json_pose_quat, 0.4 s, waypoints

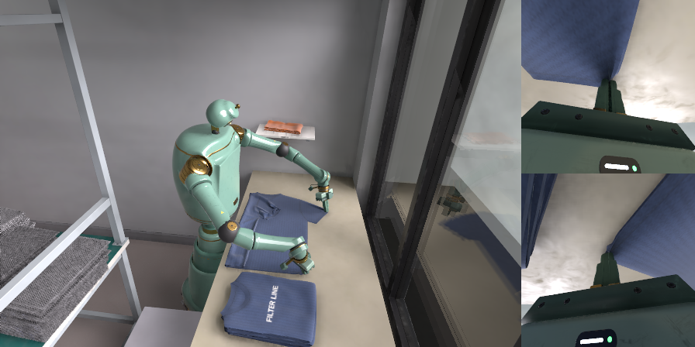R 576 -240 817, 16 32 -93, -84 54 4, 0. L 614 290 816, 24 -19 -95, 50 86 -5, 2. Base. Camera 686 -1300 1877, -26 84 -47, 96 30 1
{"right": {"position": [0.576, -0.240, 0.817], "rotation": [0.149, -0.467, 0.865, 0.106], "gripper": 0.000}, "left": {"position": [0.614, 0.290, 0.816], "rotation": [0.142, 0.252, 0.955, -0.061], "gripper": 0.002}, "base": [0.000, 0.000, 0.000]}

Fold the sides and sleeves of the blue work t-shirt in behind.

{"right": {"position": [0.573, -0.239, 0.814], "rotation": [0.145, -0.465, 0.867, 0.106], "gripper": 0.003}, "left": {"position": [0.612, 0.289, 0.812], "rotation": [0.139, 0.254, 0.955, -0.060]}}
